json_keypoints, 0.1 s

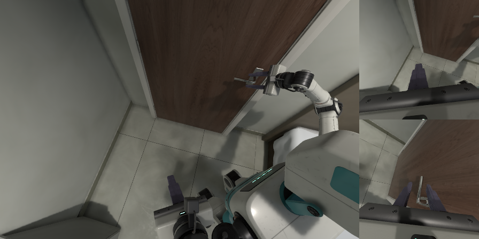R 533 -291 1092, 66 2 -75, 62 -58 53, 47. L 299 307 1234, 65 -10 -76, -24 -97 -7, 0. Camera 265 311 1779, 34 -22 -91, -50 -87 2
{"right": {"points": [453.3, -294.1, 1181.7, 512.0, -272.0, 1074.1, 553.5, -310.9, 1109.6]}, "left": {"points": [221.0, 319.6, 1325.2, 296.1, 297.4, 1233.7, 301.0, 316.8, 1235.2]}}

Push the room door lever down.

{"right": {"points": [460.7, -287.6, 1171.1, 521.9, -278.6, 1062.9, 560.5, -316.7, 1102.4]}, "left": {"points": [206.2, 323.3, 1317.8, 280.1, 309.3, 1223.8, 283.5, 328.9, 1225.6]}}
